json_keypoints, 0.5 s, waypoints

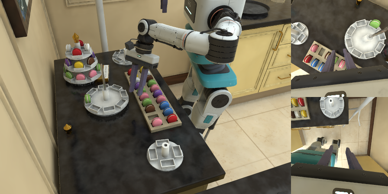R 240 -179 249, 0 0 -100, 0 -100 0, 50. L 437 352 101, 22 25 -94, 76 -65 1, 31. Base. Camera 472 1120 707, -7 -76 -64, -99 10 -1
{"right": {"points": [240.1, -179.9, 368.8, 240.1, -144.4, 249.0, 240.1, -214.4, 248.6]}, "left": {"points": [410.5, 322.0, 214.2, 456.6, 335.1, 101.2, 417.6, 368.6, 100.8]}, "base": [0.0, 0.0, 0.000]}

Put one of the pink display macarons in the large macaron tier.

{"right": {"points": [240.0, -179.6, 368.7, 240.2, -144.2, 248.8, 240.1, -214.2, 248.6]}, "left": {"points": [328.8, 451.1, 194.7, 372.1, 435.6, 80.9, 359.4, 485.5, 81.0]}}
